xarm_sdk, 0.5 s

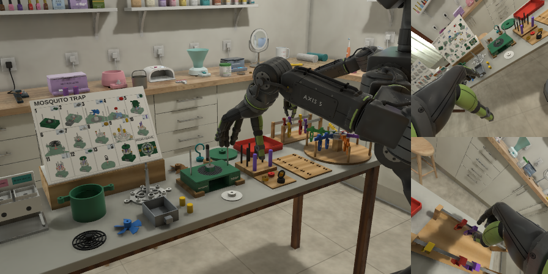R 596 -548 105, -1 -1 -100, 91 -41 0, 11, tips 15 28 124, 15 65 125, 6 44 74, -10 40 66, -22 39 59. L 289 451 311, 0 0 -100, -94 35 0, 96, tips 15 12 123, 21 -106 124, 4 -106 125, -13 -107 122, -28 -104 102. Base. Camera -143 1211 646, 55 -76 -33, -81 -58 -2
right.set_servo_cartesian([595.6, -547.7, 105.2, -179.8, 0.7, 65.8])
right.set_gripper_position(99)
right.move_thumb(15.0, 28.3, 124.4)
right.move_index(15.3, 65.5, 125.5)
right.move_middle(6.4, 43.6, 73.8)
right.move_ring(-10.0, 40.4, 65.8)
right.move_little(-21.8, 38.8, 59.5)
left.set_servo_cartesian([289.0, 451.4, 311.2, 179.9, -0.3, -110.2])
left.set_gripper_position(850)
left.move_thumb(15.1, 12.0, 123.1)
left.move_index(21.1, -105.7, 124.2)
left.move_middle(4.0, -106.2, 125.3)
left.move_ring(-12.5, -106.9, 121.5)
left.move_little(-28.1, -104.4, 102.2)
base.move(0.0, 0.0, 0.0)

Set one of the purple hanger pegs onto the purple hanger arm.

right.set_servo_cartesian([596.5, -547.6, 92.9, -179.6, 0.4, 65.8])
right.set_gripper_position(100)
right.move_thumb(14.9, 29.0, 124.2)
right.move_index(14.9, 64.6, 125.3)
right.move_middle(6.3, 43.7, 73.6)
right.move_ring(-10.0, 40.5, 65.8)
right.move_little(-21.4, 39.3, 59.1)
left.set_servo_cartesian([289.1, 451.3, 311.2, 180.0, -0.3, -110.2])
